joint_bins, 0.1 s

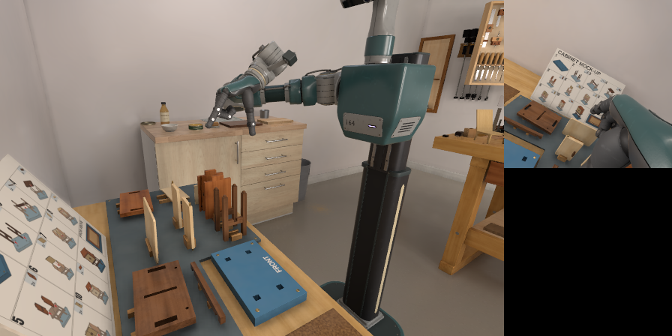R joints 79 44 -63 130 48 -92 80, 508 -47 308, 23 19 -95, 97 -4 23, 72, tips 15 -12 123, 16 105 124, 6 44 79, -10 39 71, -22 39 65. Torso joints 683. Base. Camera 788 511 418, -49 -81 -32, -86 52 2

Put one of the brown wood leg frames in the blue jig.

128 128 128 128 128 128 128 190 128 128 128 128 127 128 128 128 128 128 129 125 128 128 128 128 128 128 128
